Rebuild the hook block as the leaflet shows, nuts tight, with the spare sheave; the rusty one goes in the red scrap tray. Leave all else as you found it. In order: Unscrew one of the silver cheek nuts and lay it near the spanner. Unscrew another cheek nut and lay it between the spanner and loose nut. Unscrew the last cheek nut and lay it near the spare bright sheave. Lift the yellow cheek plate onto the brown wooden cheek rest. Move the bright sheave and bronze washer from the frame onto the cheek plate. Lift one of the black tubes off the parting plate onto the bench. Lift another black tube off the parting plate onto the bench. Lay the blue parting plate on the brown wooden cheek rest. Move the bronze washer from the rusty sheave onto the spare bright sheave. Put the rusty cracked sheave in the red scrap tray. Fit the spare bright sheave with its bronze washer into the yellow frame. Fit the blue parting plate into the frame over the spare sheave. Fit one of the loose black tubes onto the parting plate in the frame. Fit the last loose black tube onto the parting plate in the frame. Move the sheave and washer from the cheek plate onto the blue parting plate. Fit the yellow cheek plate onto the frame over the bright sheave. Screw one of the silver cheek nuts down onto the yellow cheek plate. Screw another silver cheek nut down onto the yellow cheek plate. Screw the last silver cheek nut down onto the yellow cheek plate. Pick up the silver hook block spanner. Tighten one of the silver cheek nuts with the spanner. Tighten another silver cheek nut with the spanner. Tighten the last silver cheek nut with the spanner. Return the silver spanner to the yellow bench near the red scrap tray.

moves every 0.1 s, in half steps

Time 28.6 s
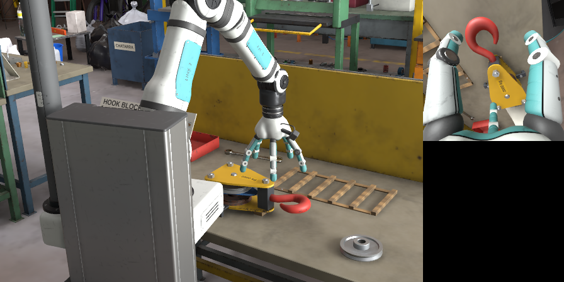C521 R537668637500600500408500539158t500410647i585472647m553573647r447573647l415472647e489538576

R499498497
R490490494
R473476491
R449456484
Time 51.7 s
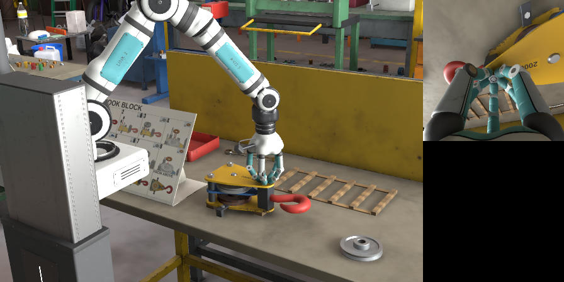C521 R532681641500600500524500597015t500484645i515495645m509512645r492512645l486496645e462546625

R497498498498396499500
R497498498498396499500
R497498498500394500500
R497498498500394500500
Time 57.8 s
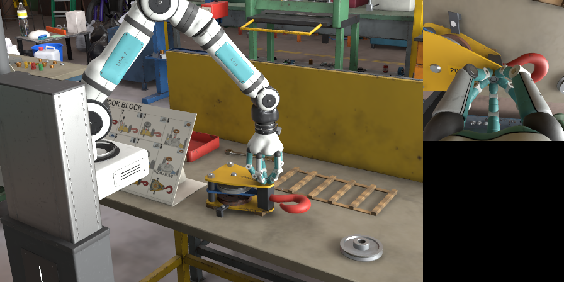C521 R532681641500600500524500403015t500484646i515497645m508513645r491512645l486495645e462546625

R498496499500394500500m492487491
R498498499500396500500
R498498499500396500500
R498496499500394500500
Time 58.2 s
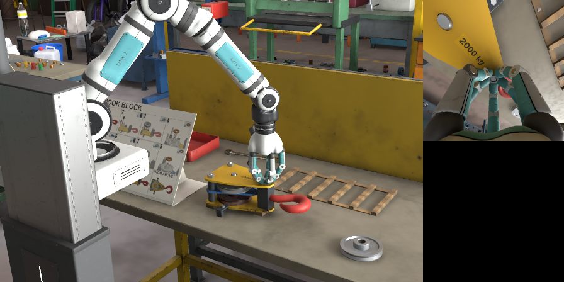C521 R532681641500600500586500448015t500484646i515496645m508512645r491512645l486495645e462546625

R498496499500394500500
R497498498500394500500
R497498498500394500500
R497496498500394500500
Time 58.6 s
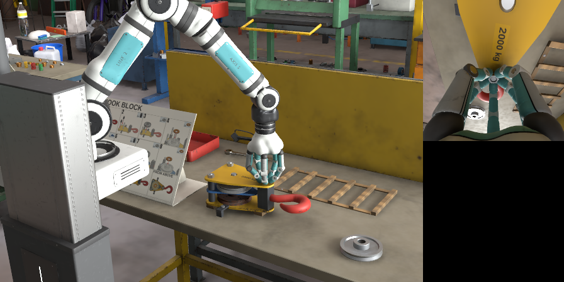C521 R532681641500600500597500524015t500484646i515496645m508513645r491512645l486495645e461546625

R497498498500394500500i484501491m493487491r509489492l512504493
R498498499500394500500
R497496498500394500500
R497498498500396500500
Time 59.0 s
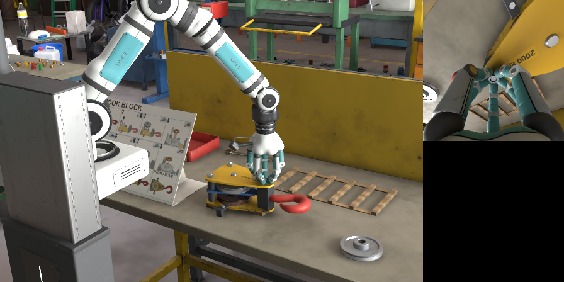C521 R532681641500600500551500586015t500484646i515496645m509512645r491512645l485495645e461546625

R497498498500396500500
R497496498498394499500
R497498498498394499500
R498498499500394500500
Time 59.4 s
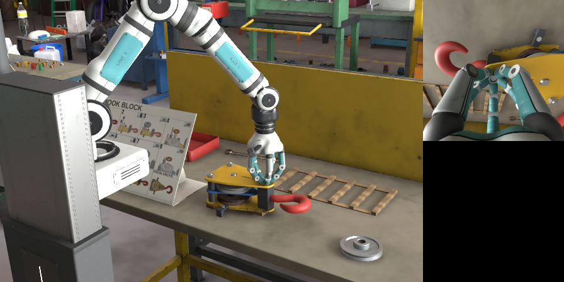C521 R532681641500600500476500597015t500484646i515496645m509512645r491512645l485495645e461546625

R498498499500394500500
R497498498500394500500t500512493i484501491l513502493
R497498498500394500500
R498498499500394500500
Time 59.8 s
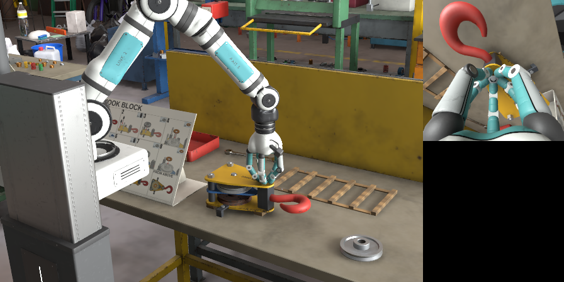C521 R532681641500600500414500551015t500484646i515495645m508512645r491512645l485495645e461546625

R498498499500396500500
R498498499500422500500
R498498499500464500500
hold
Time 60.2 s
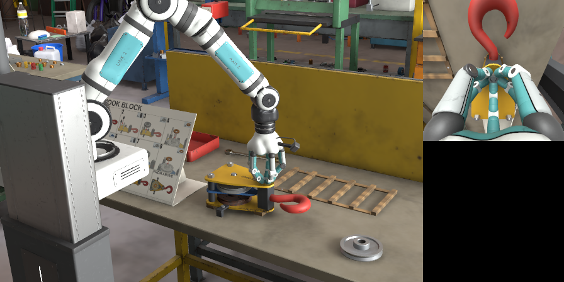C521 R532681641500600500400500499015t500484646i515495645m509512645r491512645l485495645e461546625

Ri484501491m494487492l512503493
R498498499500500500500i485502491m494488492r509490492
R498496499t500506497i492500496m497494496r504495496l506501497
R498496499500504500500t500499500i500501500m499500500r499500500l500499500
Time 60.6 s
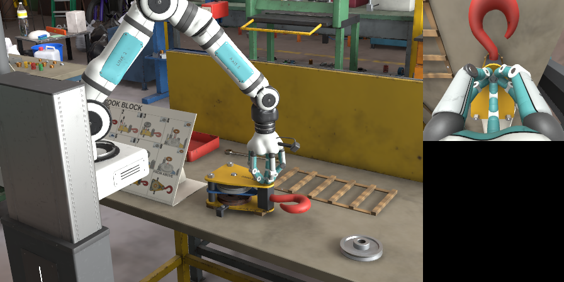C521 R532681642500600500400500498015t500483646i515495645m509512645r491512645l485495645e461546625

R499494497500510500500i501500500m500501500l499500500
R499494497500514500500r499500500
R498494499500540500500t500500499i500500499m500501499r500500499l500500499
R498496499500576500500t500499499i501499499m501501499r499501499l499499499
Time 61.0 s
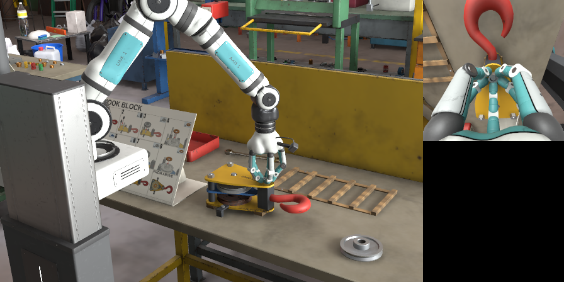C521 R532680641500600500401500514019t500482646i517495645m510514645r490514645l483495646e461546625

R498498499500598500500t500494500i505498500m504505500r497504500l496498500
R498498499500604500500t500492501i508497501m505507501r494508501l492497500
R498498499500606500500l493498501
R498498499500606500500m503504501
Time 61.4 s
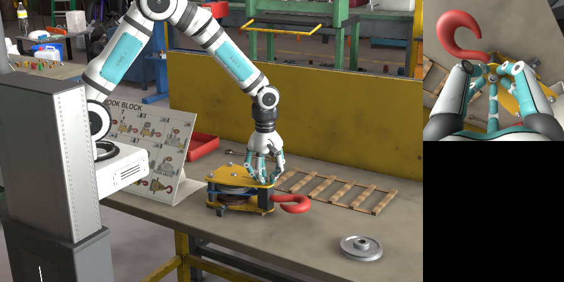C521 R532680641500600500438500578033t500474647i523493646m514519645r485520646l477492646e461546625

R498500499500606500500i502499501m502502501r499502501
R498500499500606500500
R498498499500604500500
R498498499500604500500
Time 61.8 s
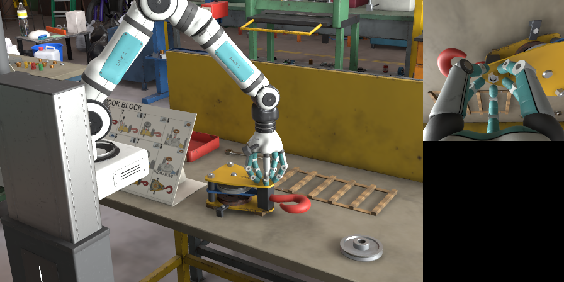C521 R532680641500600500511500599037t500474647i525492647m515521646r484522647l475492646e461546625

R498498499500606500500
R498498499500606500500
R498498499500606500500
R498498499500606500500
